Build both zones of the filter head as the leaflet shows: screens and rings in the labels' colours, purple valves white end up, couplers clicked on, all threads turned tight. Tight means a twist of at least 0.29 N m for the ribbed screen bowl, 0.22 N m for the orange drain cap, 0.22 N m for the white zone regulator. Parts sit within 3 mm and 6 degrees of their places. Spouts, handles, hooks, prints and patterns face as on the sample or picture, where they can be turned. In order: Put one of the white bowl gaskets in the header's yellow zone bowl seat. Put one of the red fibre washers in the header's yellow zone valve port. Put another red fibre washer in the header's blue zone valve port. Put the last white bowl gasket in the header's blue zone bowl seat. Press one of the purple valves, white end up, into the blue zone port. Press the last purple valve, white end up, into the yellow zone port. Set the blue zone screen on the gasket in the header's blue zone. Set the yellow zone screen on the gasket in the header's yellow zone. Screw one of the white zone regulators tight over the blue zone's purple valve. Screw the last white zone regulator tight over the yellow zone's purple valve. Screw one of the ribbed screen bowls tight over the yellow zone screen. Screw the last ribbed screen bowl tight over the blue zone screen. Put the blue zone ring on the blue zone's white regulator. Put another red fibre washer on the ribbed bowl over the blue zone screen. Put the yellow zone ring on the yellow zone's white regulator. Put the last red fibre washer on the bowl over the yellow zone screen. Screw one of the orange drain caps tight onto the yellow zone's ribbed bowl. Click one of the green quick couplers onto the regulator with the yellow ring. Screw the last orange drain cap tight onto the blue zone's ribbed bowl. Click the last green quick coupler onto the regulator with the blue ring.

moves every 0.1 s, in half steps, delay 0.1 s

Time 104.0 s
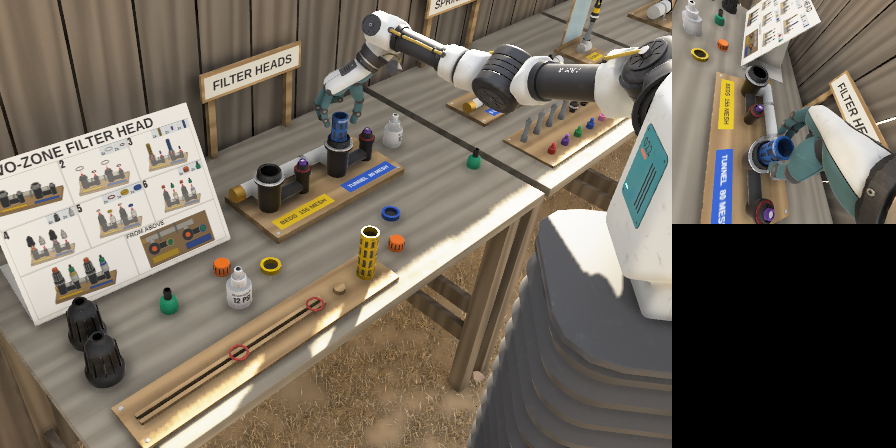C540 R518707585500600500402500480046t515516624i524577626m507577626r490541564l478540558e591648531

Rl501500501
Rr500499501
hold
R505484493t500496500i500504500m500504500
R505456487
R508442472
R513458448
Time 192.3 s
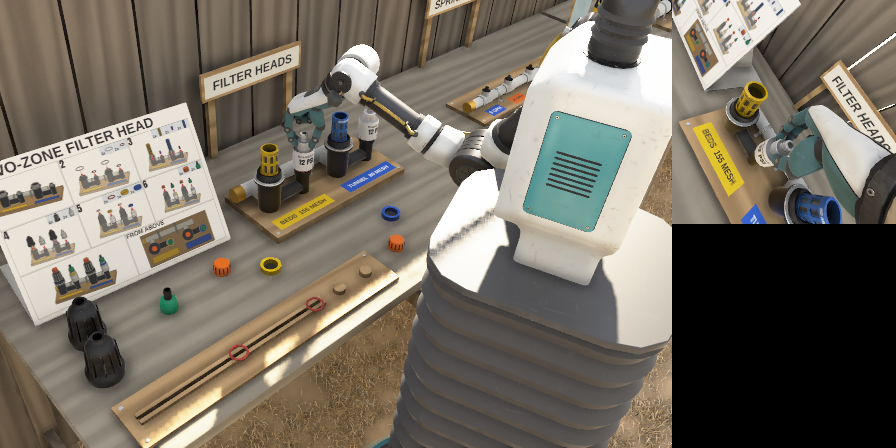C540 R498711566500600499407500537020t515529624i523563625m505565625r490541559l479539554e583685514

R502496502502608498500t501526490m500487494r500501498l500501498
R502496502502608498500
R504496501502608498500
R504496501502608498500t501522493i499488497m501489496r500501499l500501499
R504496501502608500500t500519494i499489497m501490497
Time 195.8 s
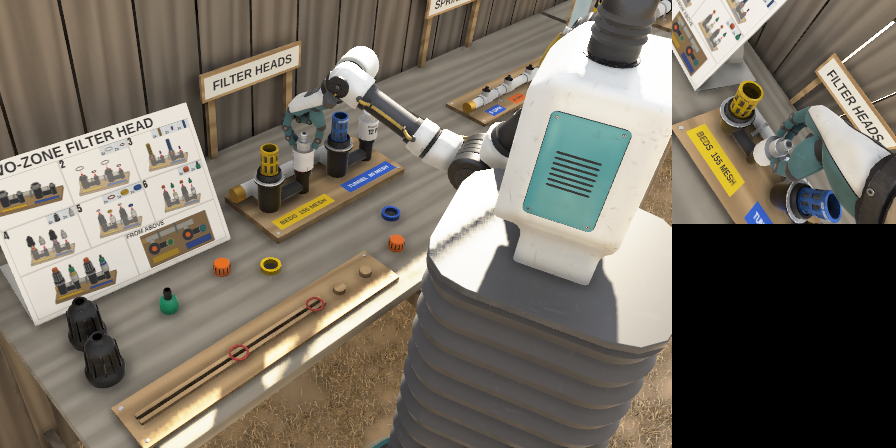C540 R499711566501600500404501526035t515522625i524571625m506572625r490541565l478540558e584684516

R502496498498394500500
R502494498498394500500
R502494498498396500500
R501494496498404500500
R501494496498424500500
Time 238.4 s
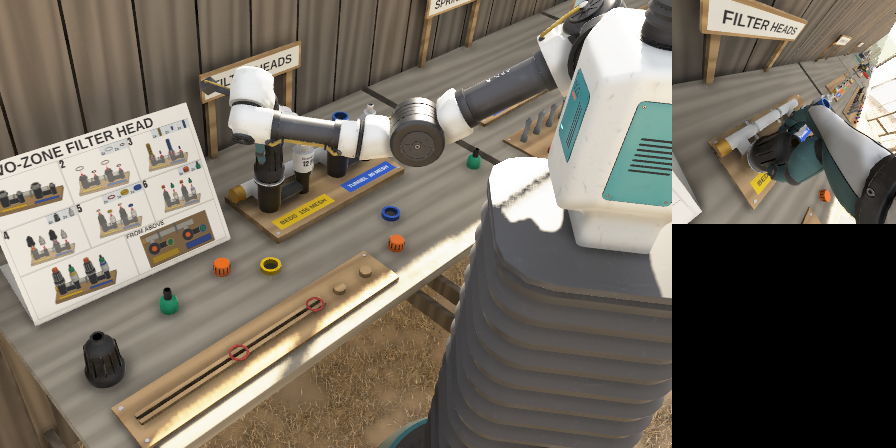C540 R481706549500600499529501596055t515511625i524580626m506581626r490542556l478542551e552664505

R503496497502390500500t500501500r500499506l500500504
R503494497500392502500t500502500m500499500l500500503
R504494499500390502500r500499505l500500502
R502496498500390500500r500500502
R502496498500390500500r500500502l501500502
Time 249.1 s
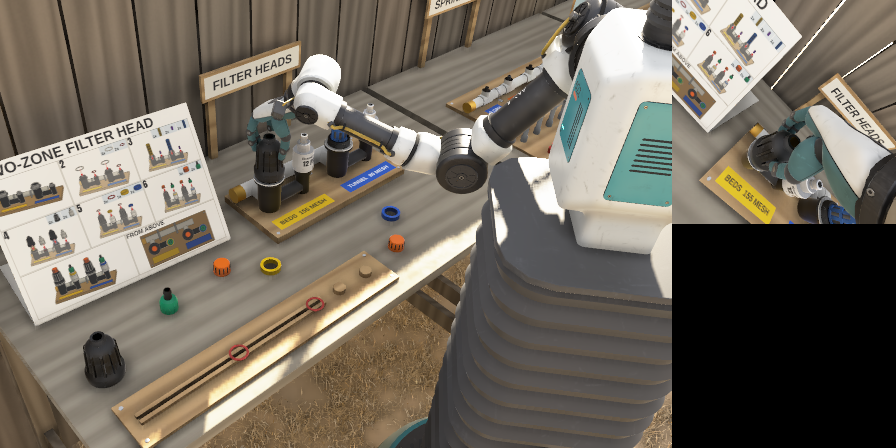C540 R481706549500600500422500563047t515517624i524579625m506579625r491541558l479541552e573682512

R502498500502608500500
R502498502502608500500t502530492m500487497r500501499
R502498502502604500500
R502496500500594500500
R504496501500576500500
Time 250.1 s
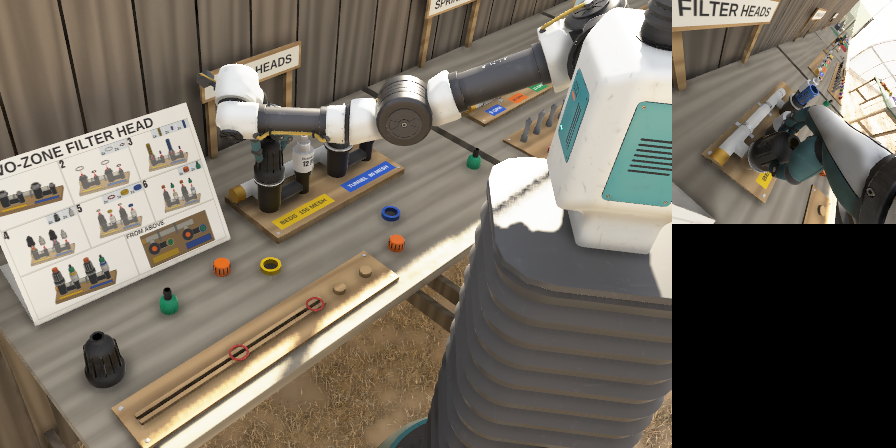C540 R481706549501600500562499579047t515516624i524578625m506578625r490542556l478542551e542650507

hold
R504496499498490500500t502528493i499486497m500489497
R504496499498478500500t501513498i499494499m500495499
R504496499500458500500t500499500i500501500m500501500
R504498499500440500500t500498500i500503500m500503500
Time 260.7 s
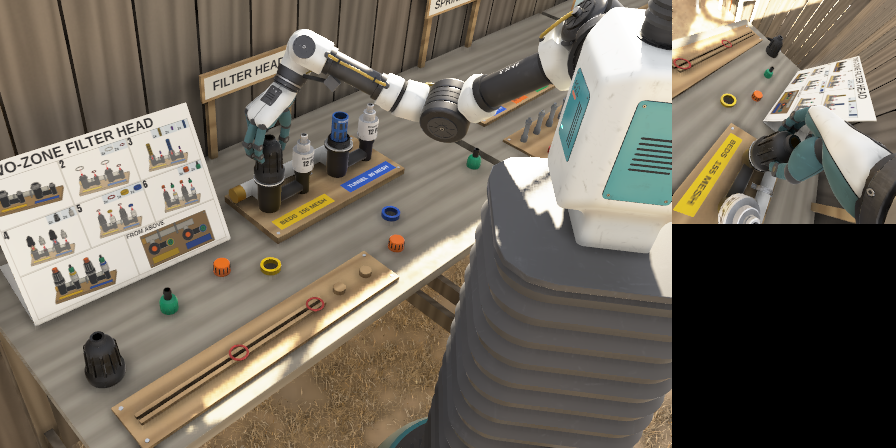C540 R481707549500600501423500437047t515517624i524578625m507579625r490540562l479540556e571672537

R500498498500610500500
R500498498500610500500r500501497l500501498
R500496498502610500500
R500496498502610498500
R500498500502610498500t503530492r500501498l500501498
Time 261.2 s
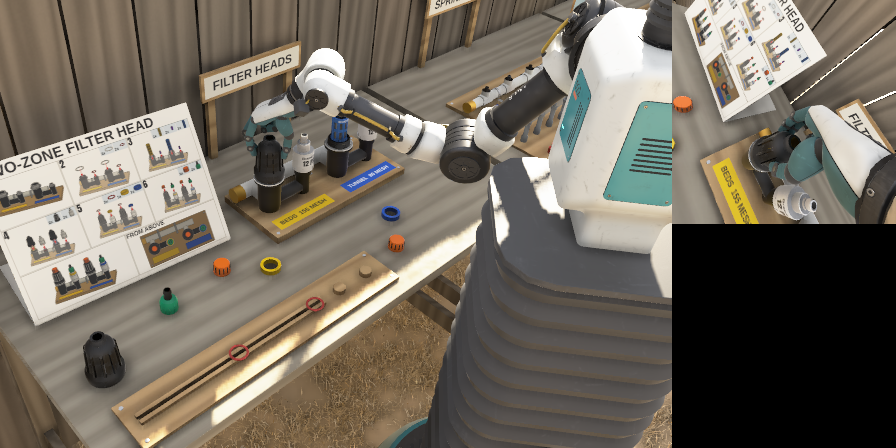C540 R481707549500600500405500531047t515517624i524578625m507579625r490541558l479541553e577683520

R500498500502610500500
R502496500502608500500
R502496500502608498500r499501499
R502496500500608498500
R502496498500602500500
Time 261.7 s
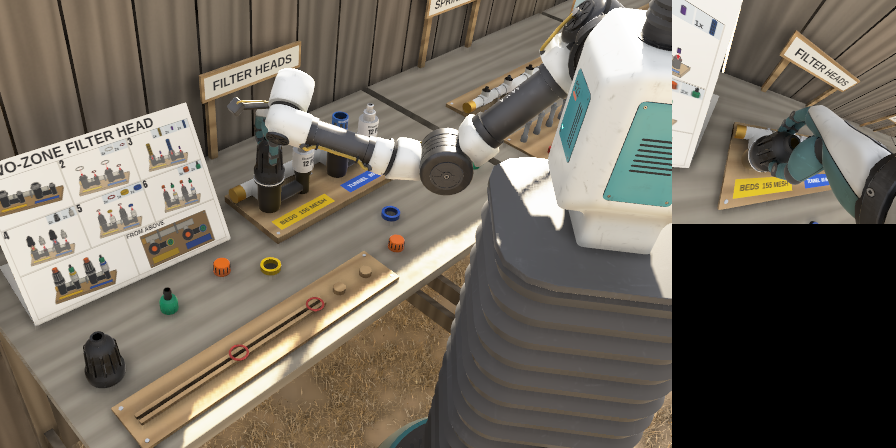C540 R481707549501600500475500597047t516516624i524578625m507579625r490542556l478542551e563676505

R502496498502588500500
R502496498502566500500
R502496500500548500500
R502496500498542500500
R502496498500540500500
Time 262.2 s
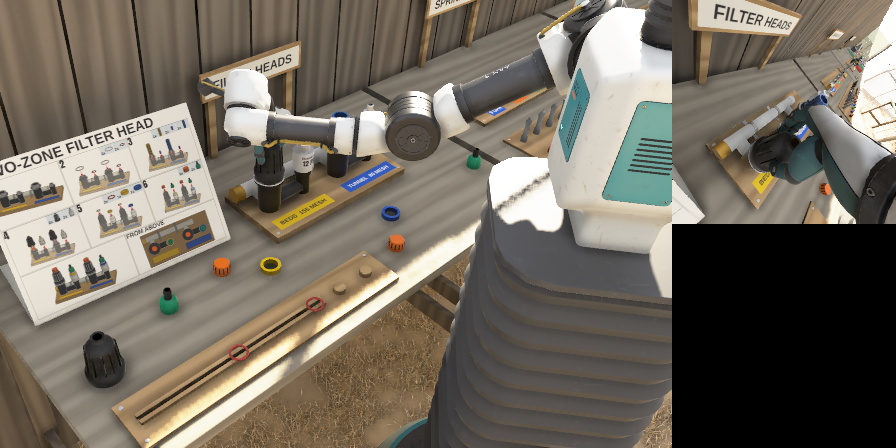C540 R481707549501600500548500588047t515516624i524577625m507579625r490542556l478542551e545655506

R502496498500538500500
R503496497500524502500
hold
R503496497500502500500
hold
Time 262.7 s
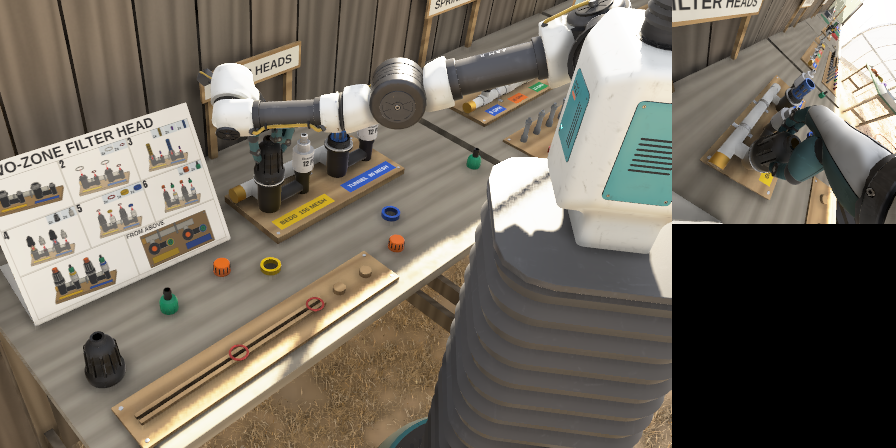C540 R481707549501600500567500575047t515516624i524578625m507579625r490542556l478542551e540645507

hold
R502496498500490500500t502525495i499487498m499487497r500501500
R502496498500478500500t501510499i499495500m500495499
R502496498500462502500t500499500i500501500m500501500r500499500
R503496497500448502500t500497500i500503500m501503500r500499500
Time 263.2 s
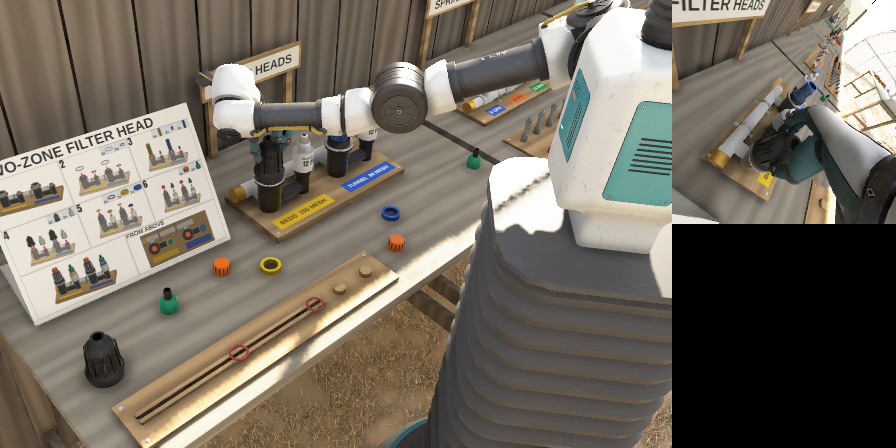C540 R480707549501600499561500579048t515516625i524578625m506579626r490543556l478542551e541649507

R503496497500442500500t500495500i500505500m501505500
R503498497500432500500t499495500i500505500m500505500r500498502l500499501
R503498497500416500500i500502500m500501500r500499506l501498505
R503498497502402500500t500499500r500499505l500499504
R503494497502394502500t500501500i500499500l500499503
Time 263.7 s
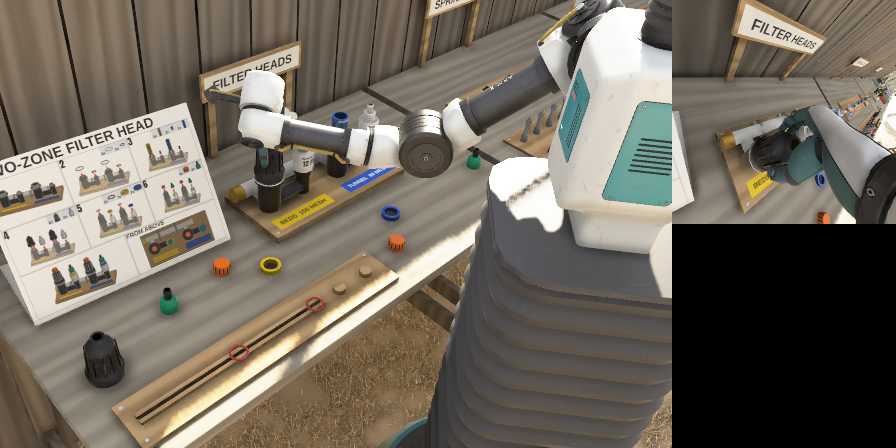C540 R481707549501600499506501600059t515510625i524584626m506584626r490540558l478540552e556670504

R503494497500392500500r500500502l501498503
R504496499500392500500r500500502
R502496498500392500500r500500502l501499503
R502496498500392502500r500500502
R502496498498392500500r500500502
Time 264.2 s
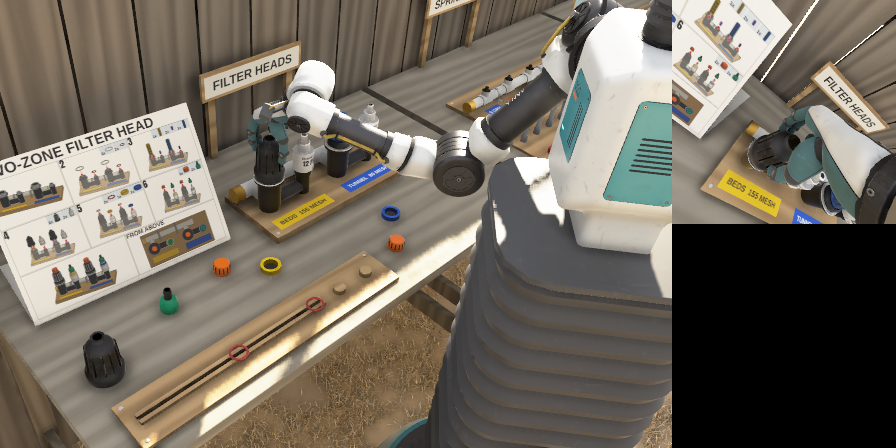C540 R481707549501600501420500560057t515511625i524583626m507583626r490540563l479538558e574682512

R503496497498390500500r500500502l500501501
R502494498498394500500r500500502
R502494500498392500500
R502494500498392500500
R502496500498394500500
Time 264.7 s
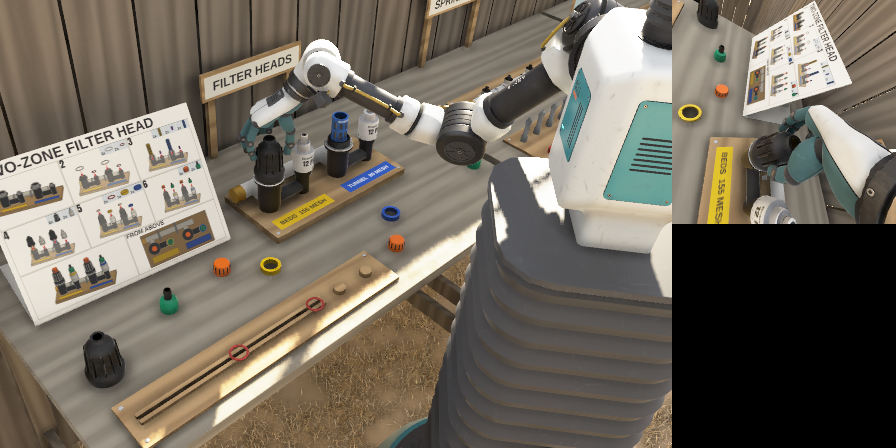C540 R481707549500600501406500466057t515511625i524583626m507583626r490540566l479539559e576677533

R502494500498408500500
R503492497498448500500
hold
hold
hold
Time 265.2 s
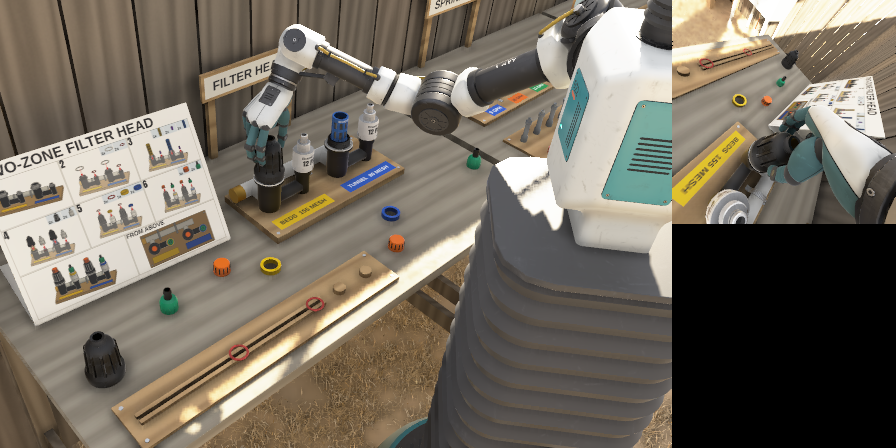C540 R481707549499600500444499417057t515511625i524583626m507583626r490540566l479539559e565666538

hold
hold
R500498498
R500498498
hold
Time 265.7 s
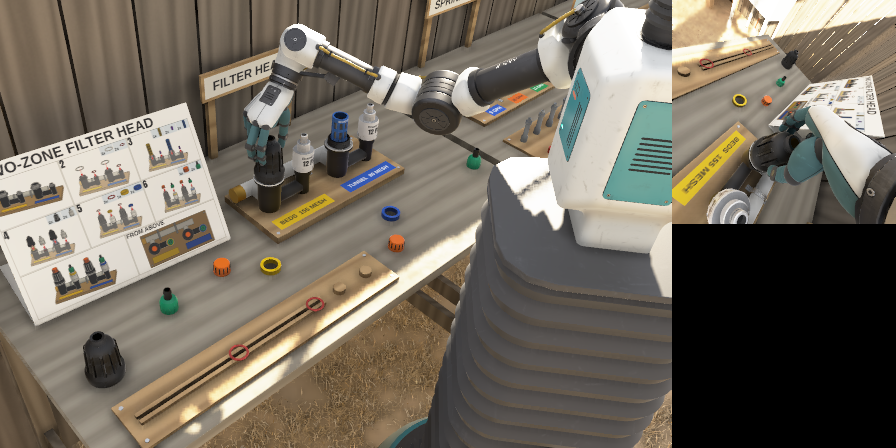C540 R481707549499600500444499417057t515511625i524583626m507583626r490540566l479539559e564666538

hold
R502496498502504500500t500502500i500498500m500497500
R502496498502510500500t500504500i500495500m500495500
R503496497500512500500t500504500m500494500
R503496497500520500500t500504500i500495500m500494500
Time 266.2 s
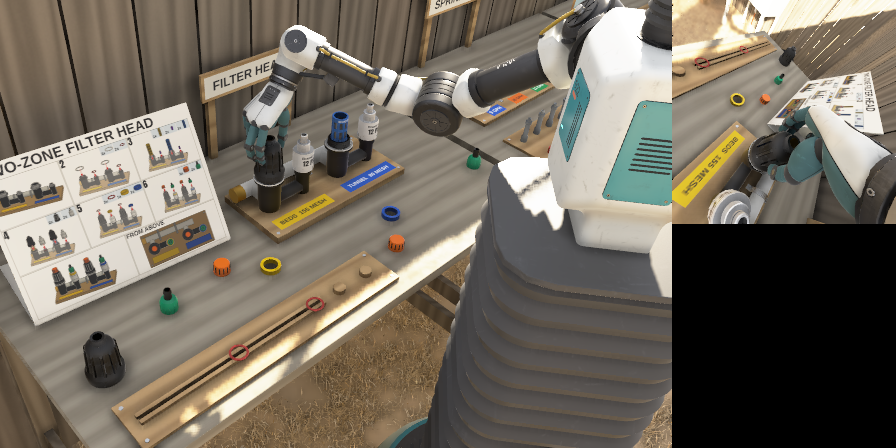C540 R481707549499600500440500420052t515513625i524580626m507580626r490540566l479539559e565667538

R502498500500552500500t500501500i500499500m500499500
R502498500500588500500t502512498i499494499m499494498r500500498l500500499
R503498497500604500500t503523495i498489498m499489496r500500497l501500497
R501498496500606500500t503530493i498484497m499485495
R499496496500608500500r500500497l501501497
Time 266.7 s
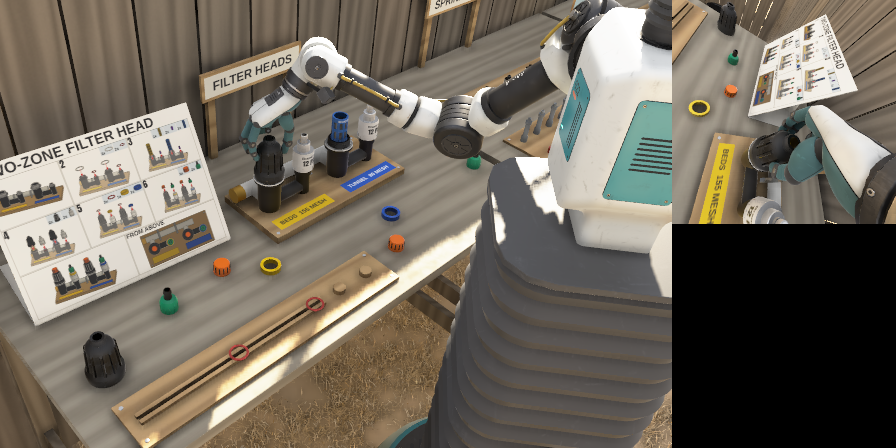C540 R481707549500600500404500473047t515516624i524579625m506578625r490540564l479539557e576677534

R499496496502610500500t503529493i498482497m500483496r500500497l501500498
R499496496502610500500m500484496l500500498
R499498496502608500500t504530493i498483497r500500497l500500498
R500498498502608500500
R500498498502608500500t505531492i498484497r500501497l500501498
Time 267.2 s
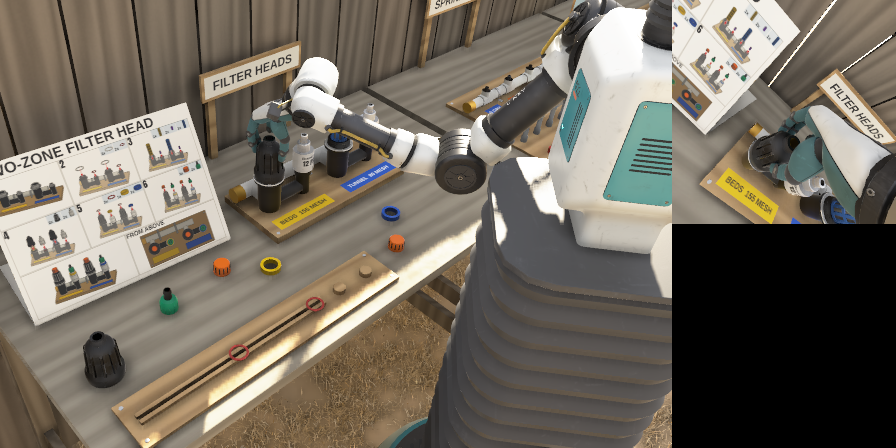C540 R481707549500600500425500566047t512516624i524577625m506577625r490540560l479540554e574682513

R500498498502610498500
R502496500502606498500t515531492i497486497r500501498l500501498
R504496499500482500500t523530493m498482495
Rt529531494r500501499l500501499
hold
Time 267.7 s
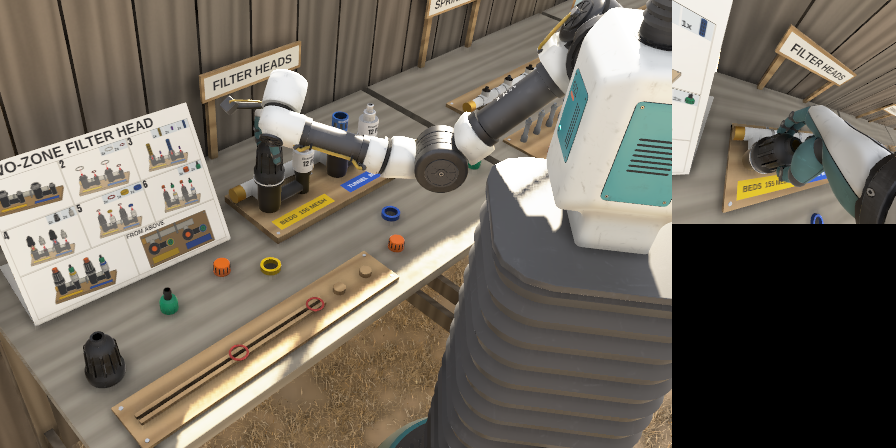C540 R480707549501600500464501593046t506515623i525575625m506577625r490541557l478541552e563676505

Rt517533492i496485497m499485496r499501499
R495498495
R497498495500502502500t511525495i497488498m499488497
R497496497500496502500t504508499i500496499m500496499r501500500
R497494497500490502500t500499500i501501500m501501500
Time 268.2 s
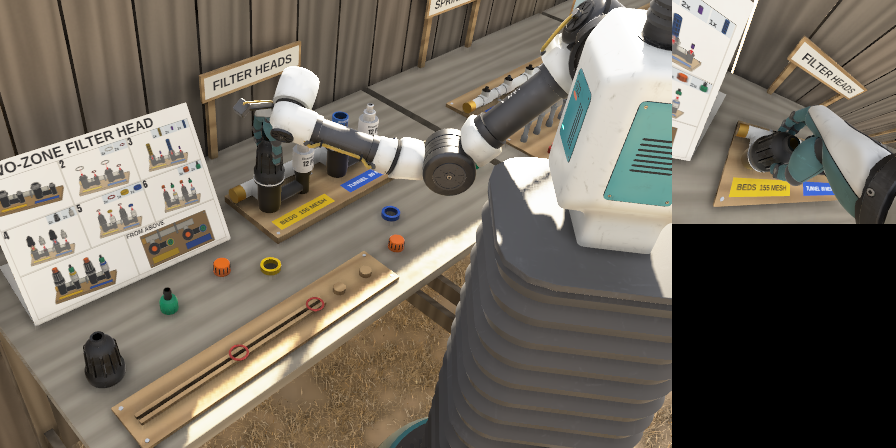C540 R481707549501600500456501590047t512515624i524577625m505577626r490542556l478541551e567678506

R499494496500492502500t500497500i501503500m501503500
Rt500496500i501505500m501505500
R499496496t502492500i500509500m501510500r499500503l501498502
Rt502495500i499506500m500506500r499499504l500498506
Rt502498500m500503500r499498507
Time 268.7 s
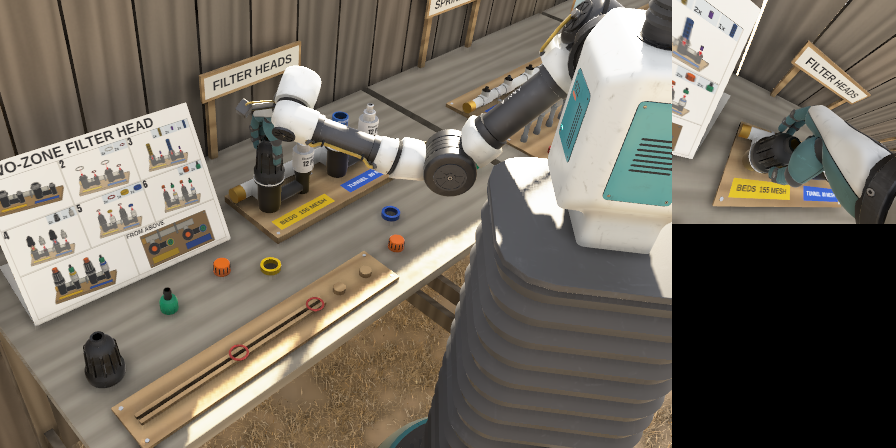C540 R480707549500600500452500588062t513507624i525584625m507585626r490542558l479540552e567679507

Rt501501500i499500500m500499500l500499503
Rt501502500i499500500r500500504l500500502
Rr500500502l501500502
Rr500500502
R503496497l501500502
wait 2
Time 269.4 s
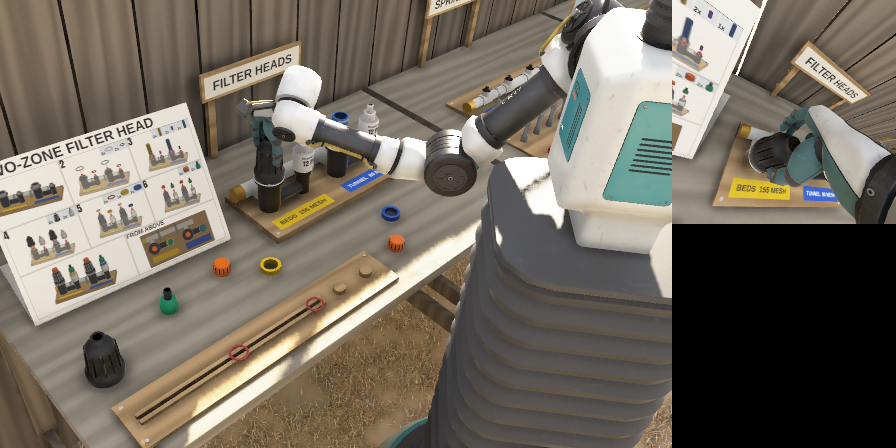C540 R480707549500600500452500588063t515508624i524586625m507586626r490540566l479539559e567679507

hold
R502462498t500495500i500505500m500505499
R502432498
R501432496502500502500m500504500
R503456495
R502476498
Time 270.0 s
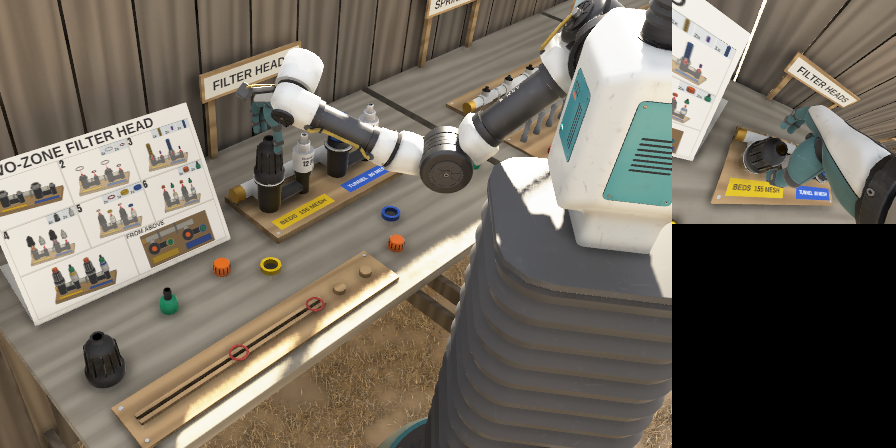C540 R481697549500600500452500588071t514504624i524590625m507590625r490540566l479539560e565677507

hold
hold
R502496498
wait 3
R501496496
hold
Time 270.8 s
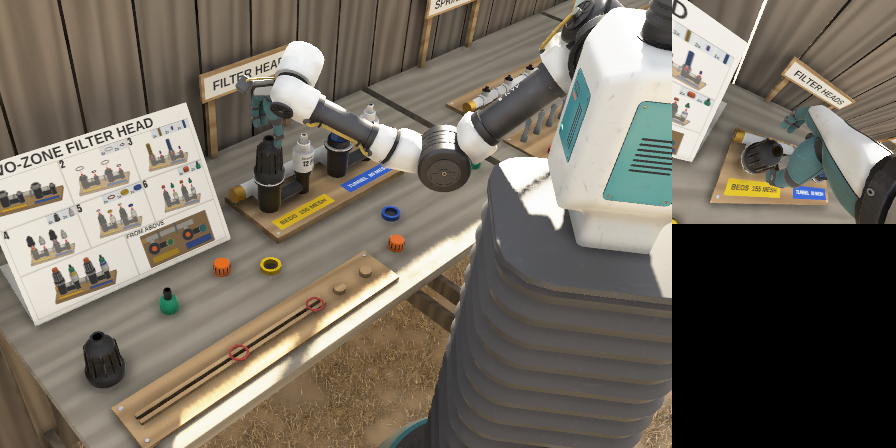C540 R480694549500600501452499588072t514503624i524590625m507590625r490540566l479539560e564677507

hold
hold
B502502504
B508510517
R499496496 B516520534
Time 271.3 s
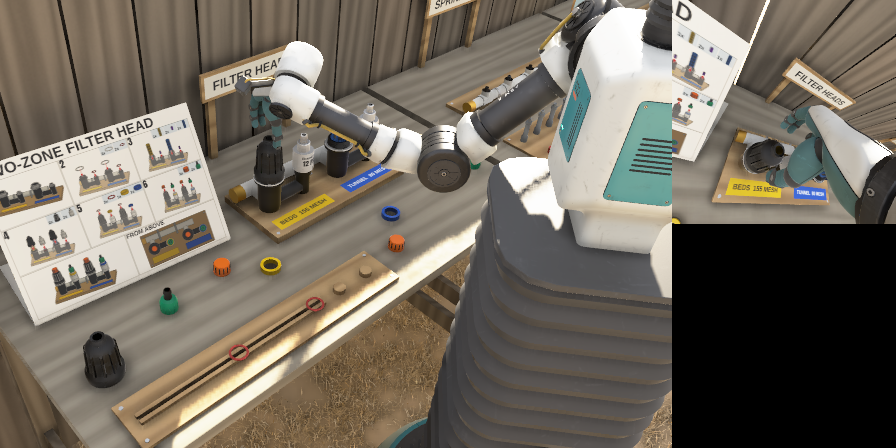C540 R479694547499600500451499587072t514503624i524590625m507590625r490540566l479539560e564676506

B524530549
B529537560
B532540565
B531540565
B529537560
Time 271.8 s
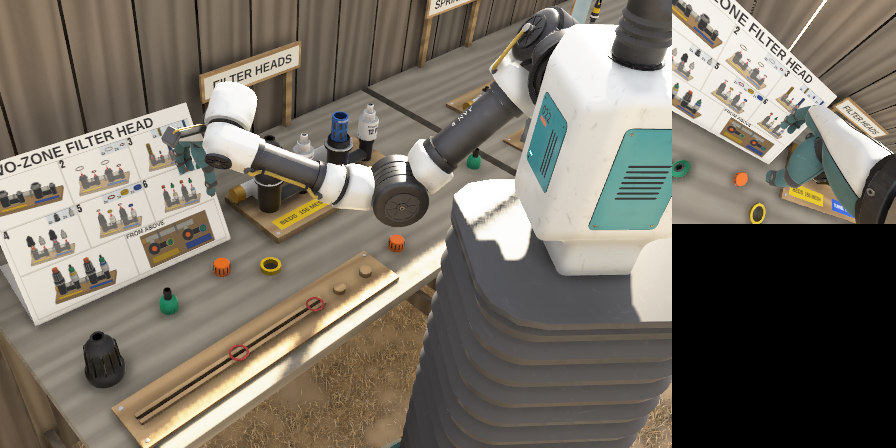C540 R448694500500600501434499575072t514503624i524590625m507590625r490540566l479539560e542676480

B523529549
B516520535
B507509517
hold
hold
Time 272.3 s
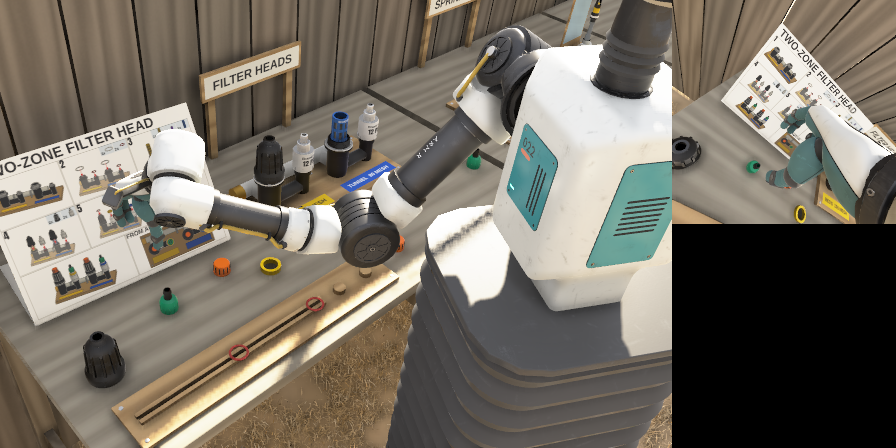C540 R434694467500600501425499566072t514503624i524590625m507590625r490540566l479539560e527677457

R501498506498500500500
hold
hold
hold
hold
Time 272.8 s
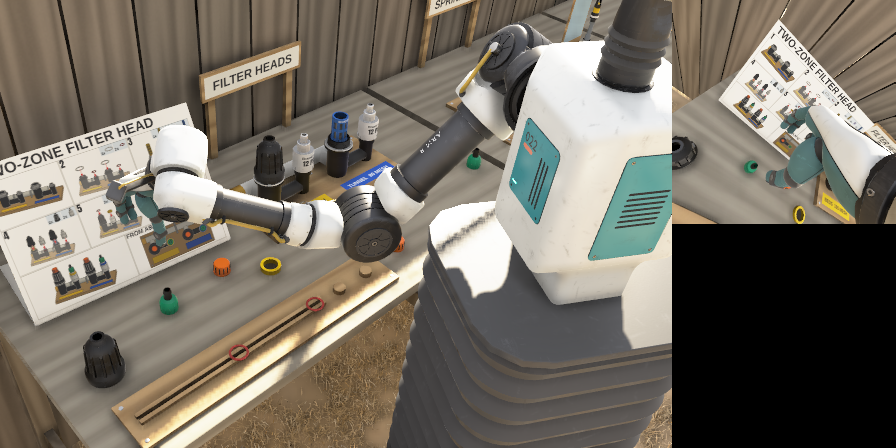C540 R434694469499600500425500566072t514503624i524590625m507590625r490540566l479539560e527676457

hold
hold
R492514475500480500500
R480532447500458500500
R474544430500444500500
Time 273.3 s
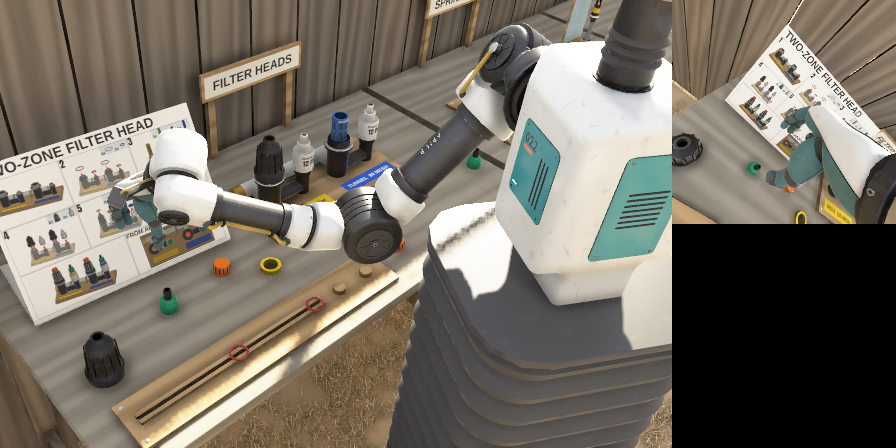C540 R433697465500600500419500558072t514503624i524590625m507590625r490540566l479539560e528677457

R473546428500438500500
R473546426500436500500
R471546427500436500500
R471548427498436502500
R471546427498436502500
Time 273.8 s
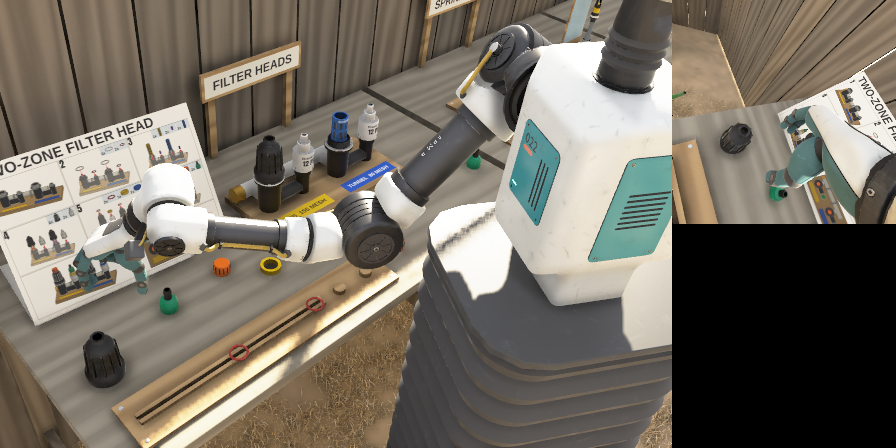C540 R425710446501600500400501505072t514503624i524590625m507590625r490540566l479539560e527676453

R475540436500444500500
R480530449498456500500
R489516470498474502500
R498502490
R503496497
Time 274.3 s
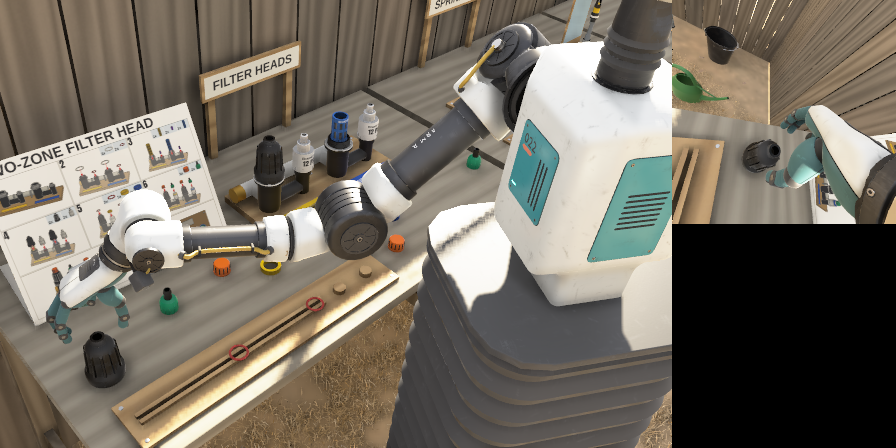C540 R419719434500600500406500467072t514503624i524590625m507590625r490540566l479539560e521669451

hold
R504498499t501502500i500499500
R502510498t501510500i500495500m500496499r500500499l500500499
R502524498t500503500i500497500m500497500r500501500l500499500
R504530499t500512500i500494500m500494499r500500499l500500499
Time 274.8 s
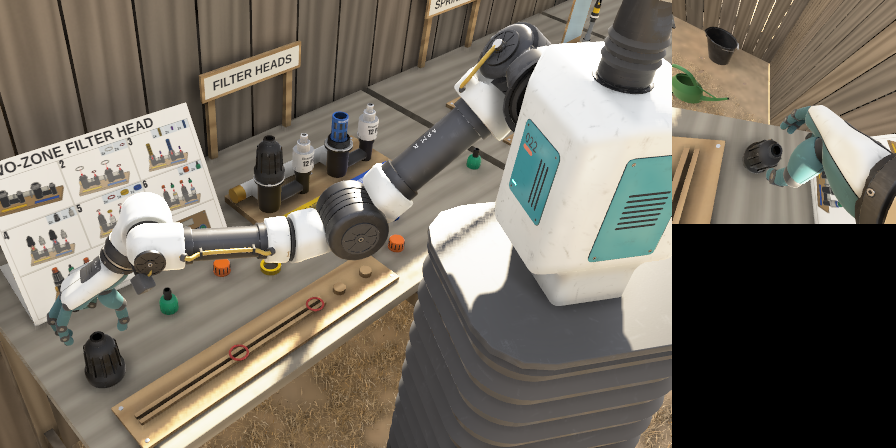C540 R419721433500600500406500467065t515508624i524588625m507588625r490540566l479539559e521670451

R504532499t500497500i500501500m500500501r500500501l500500501
R504534499i500501500m500501500
R502532500
R502524500
R502516500
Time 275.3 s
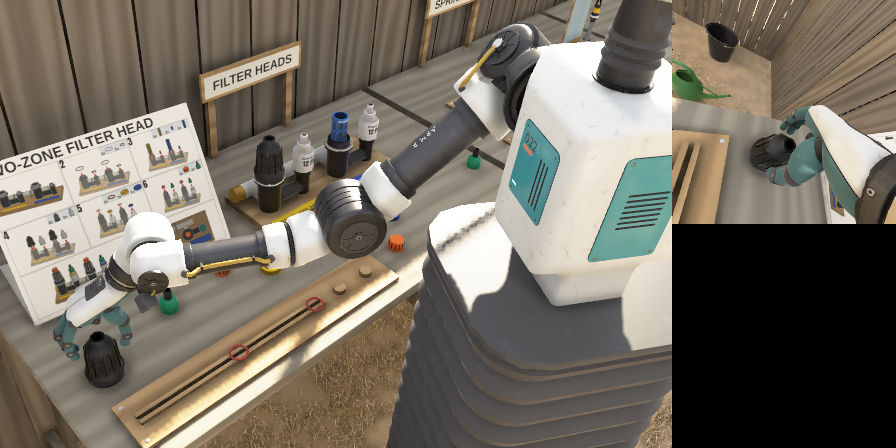C540 R420730433500600500405500467065t515507624i524587625m507588625r490540566l478539560e520669451

hold
hold
hold
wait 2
R502498500
hold
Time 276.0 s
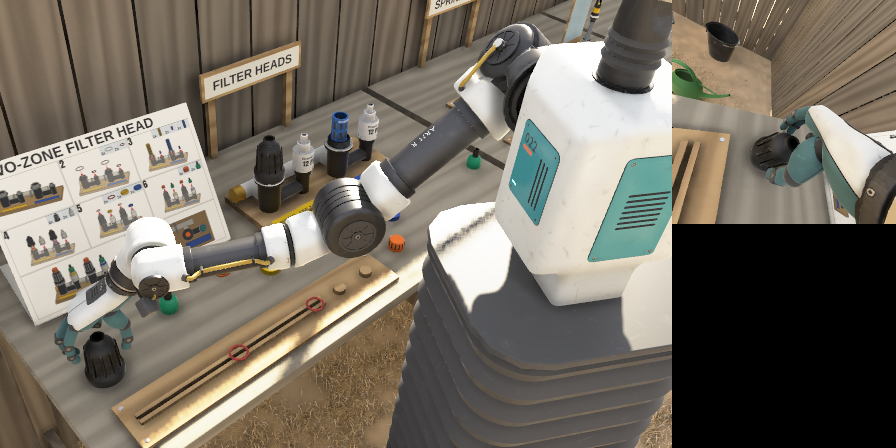C540 R420732434500600500405500467066t515507624i524587625m507588625r490540566l478539560e520668451

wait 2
Rt500506500i500495500m500495500
R504498499
Ri500495500m500495500
Rt500504500i500495500m500495500
Rt500504500i500495500m500495500
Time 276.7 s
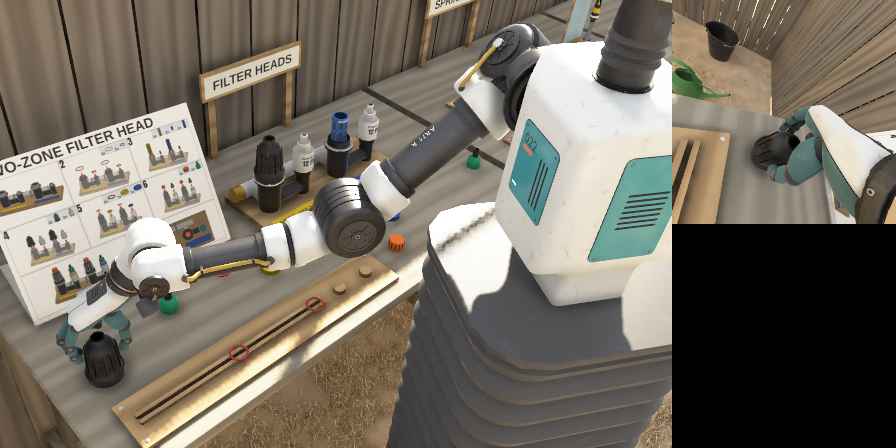C540 R420733434500600500405500467056t515512624i524582625m507583625r490540566l478539560e520669451

Rt500504500i500495500m500495500
Rt500499500i500499500m499500500
Rt500511499i500496500m500496499r500500498l501500499
Rt501523497i499490499m500491498r500500497l501500497
Rt502531493i499486498m500486496
Ri498485497m500485496r500500497l501500497
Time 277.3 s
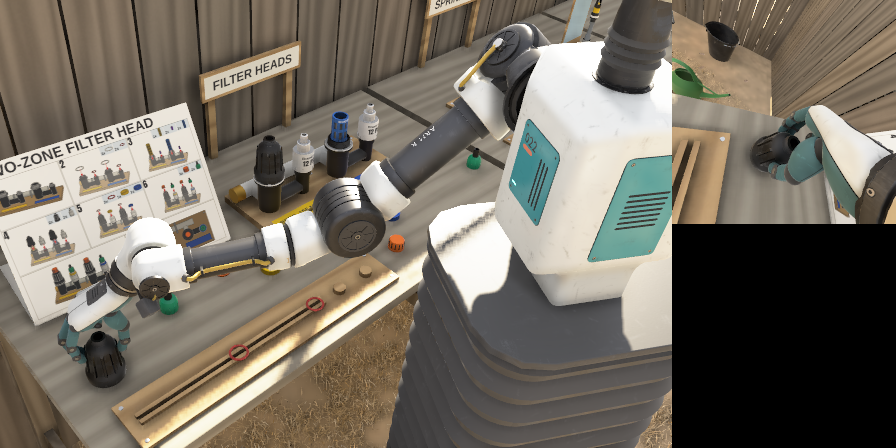C540 R420733434500600500405500467049t515515624i524579626m506579625r490540565l479539559e520668451

Rt503530492i498483497m499483496r500500497l501500497
R502492498500498500500i498482497
R502466500500488500500r500500497l500500498
R503434505500476500500r500500497l500500498
R509412512500460500500
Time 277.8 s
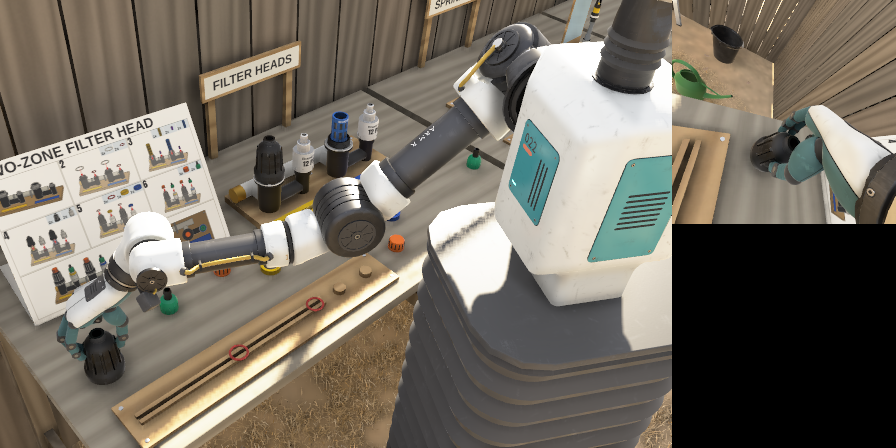C540 R420728434500600500408500462047t515516624i524578625m505578625r490540560l479539554e520669452

R512406518500444500500i498484497r500501497l500501498
R513404522500436500500
R514402524500434500500
R516402523500436498500
R514402526500436498500m501485496r500501499l500501499
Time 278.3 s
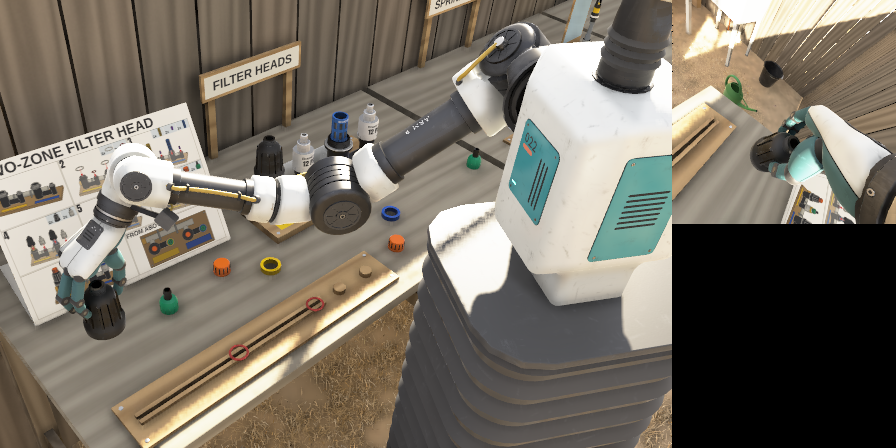C540 R422705440499600500439500421047t515516624i524578625m505578625r490541557l479540552e515666461

R514402526500434498500
R516404525500436498500
R516402525500436500500r499502499l500501499
R516404525500436500500
R515414521500444498500
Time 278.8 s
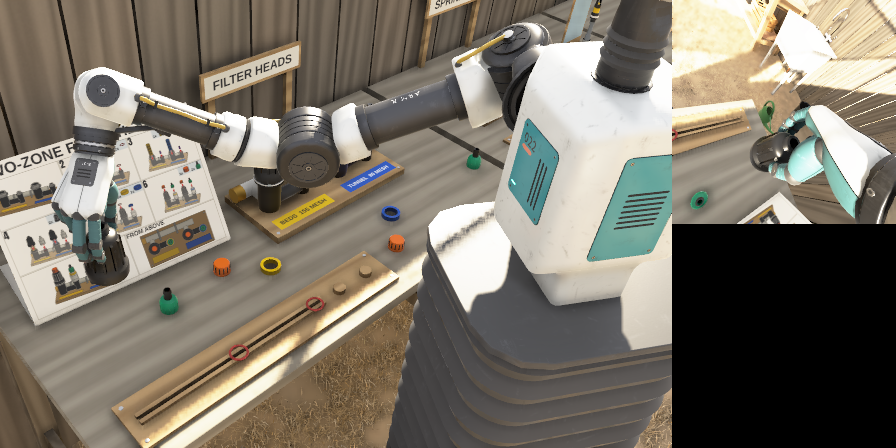C540 R425680447499600501493500400047t515516624i524578625m506578625r490542556l478542551e503648468

R512430516500456498500
R510460508500474498500
R507484503
hold
hold
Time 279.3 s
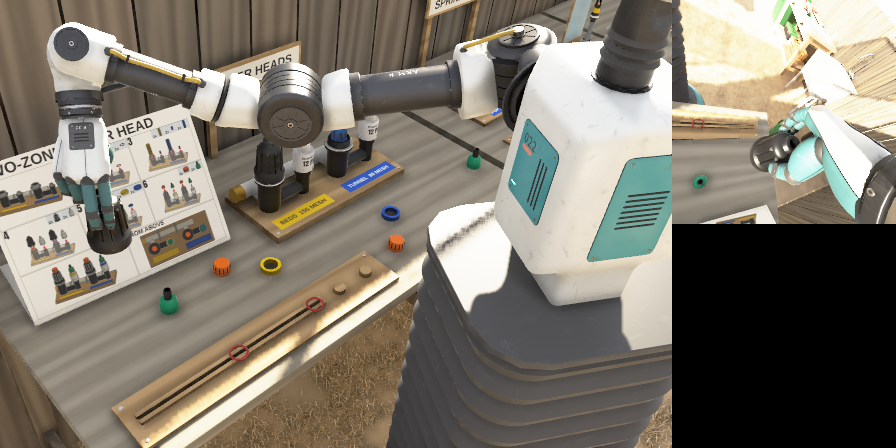C540 R427669450500600500521500402047t515516624i524578625m506578625r490543556l478542550e496630467

hold
B499498494
B497495483
B494491470
B491487458
B488483447
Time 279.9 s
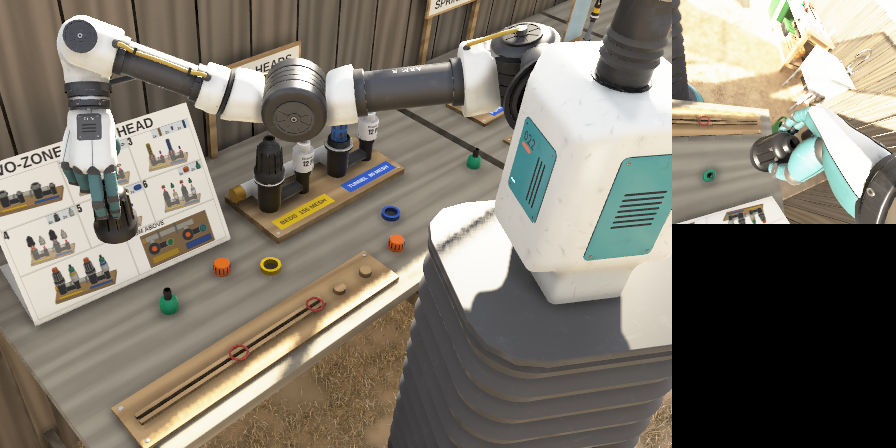C540 R428669459501600500516500401047t515516624i524578625m506578625r490543556l478542550e499630474

B486481438
B485479430
B484478427
B483477423
B483477423
